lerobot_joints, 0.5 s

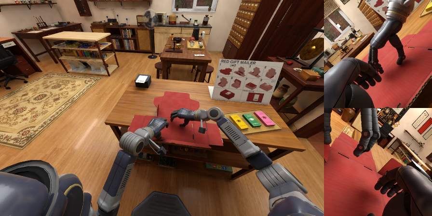R joints 39 51 -74 78 93 -53 -55, 536 -22 844, 12 35 -93, 28 89 37, 47, tips 15 17 120, 21 80 125, 4 80 125, -12 80 122, -27 82 109. L joints 20 -3 -38 126 5 -64 -7, 437 53 881, 34 -15 -93, -85 38 -37, 50, tips 16 -15 124, 21 -80 125, 4 -80 125, -12 -80 122, -27 -82 109. Torso joints 529. Base. Camera 112 11 1393, 70 10 -71, 14 -99 0
{"right_j1.pos": 38.8, "right_j2.pos": 51.2, "right_j3.pos": -73.9, "right_j4.pos": 78.0, "right_j5.pos": 93.0, "right_j6.pos": -52.6, "right_j7.pos": -54.9, "right_grip.pos": 49, "right_thumb_x.pos": 14.9, "right_thumb_y.pos": 17.4, "right_thumb_z.pos": 119.9, "right_index_x.pos": 21.0, "right_index_y.pos": 79.6, "right_index_z.pos": 125.3, "right_middle_x.pos": 4.1, "right_middle_y.pos": 79.6, "right_middle_z.pos": 124.8, "right_ring_x.pos": -12.4, "right_ring_y.pos": 80.1, "right_ring_z.pos": 121.7, "right_little_x.pos": -27.4, "right_little_y.pos": 81.9, "right_little_z.pos": 109.3, "left_j1.pos": 20.5, "left_j2.pos": -3.4, "left_j3.pos": -38.5, "left_j4.pos": 125.6, "left_j5.pos": 4.9, "left_j6.pos": -64.4, "left_j7.pos": -7.2, "left_grip.pos": 52, "left_thumb_x.pos": 15.9, "left_thumb_y.pos": -14.7, "left_thumb_z.pos": 124.4, "left_index_x.pos": 21.0, "left_index_y.pos": -79.6, "left_index_z.pos": 125.3, "left_middle_x.pos": 4.1, "left_middle_y.pos": -79.5, "left_middle_z.pos": 124.8, "left_ring_x.pos": -12.4, "left_ring_y.pos": -80.2, "left_ring_z.pos": 121.6, "left_little_x.pos": -27.4, "left_little_y.pos": -81.9, "left_little_z.pos": 109.3, "t1.pos": 529.5, "forward.pos": 0.0, "left.pos": 0.0, "turn_left.pos": 0.0}

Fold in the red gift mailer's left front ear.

{"right_j1.pos": 40.3, "right_j2.pos": 55.2, "right_j3.pos": -71.5, "right_j4.pos": 81.6, "right_j5.pos": 94.1, "right_j6.pos": -55.5, "right_j7.pos": -49.7, "right_grip.pos": 60, "right_thumb_x.pos": 16.9, "right_thumb_y.pos": 9.1, "right_thumb_z.pos": 122.4, "right_index_x.pos": 20.9, "right_index_y.pos": 79.7, "right_index_z.pos": 125.3, "right_middle_x.pos": 4.1, "right_middle_y.pos": 79.8, "right_middle_z.pos": 124.8, "right_ring_x.pos": -12.4, "right_ring_y.pos": 80.9, "right_ring_z.pos": 121.7, "right_little_x.pos": -27.3, "right_little_y.pos": 82.0, "right_little_z.pos": 109.3, "left_j1.pos": 22.1, "left_j2.pos": 6.7, "left_j3.pos": -36.4, "left_j4.pos": 125.0, "left_j5.pos": 11.4, "left_j6.pos": -71.7, "left_j7.pos": -5.5, "left_grip.pos": 55, "left_thumb_x.pos": 14.6, "left_thumb_y.pos": -11.8, "left_thumb_z.pos": 124.3, "left_index_x.pos": 21.0, "left_index_y.pos": -79.7, "left_index_z.pos": 125.3, "left_middle_x.pos": 4.1, "left_middle_y.pos": -79.7, "left_middle_z.pos": 124.8, "left_ring_x.pos": -12.5, "left_ring_y.pos": -80.0, "left_ring_z.pos": 121.6, "left_little_x.pos": -27.3, "left_little_y.pos": -81.9, "left_little_z.pos": 109.3, "t1.pos": 527.5, "forward.pos": 0.1, "left.pos": 0.0, "turn_left.pos": 0.0}
